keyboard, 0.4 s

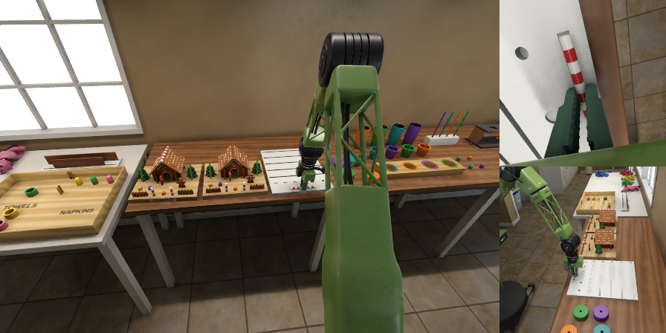R 262 761 836, 0 100 0, 11 0 -99, 10. Base. Camera 757, 0 60 80, 100 0 0

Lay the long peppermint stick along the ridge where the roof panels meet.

> a21 r25 w8 q5 x4
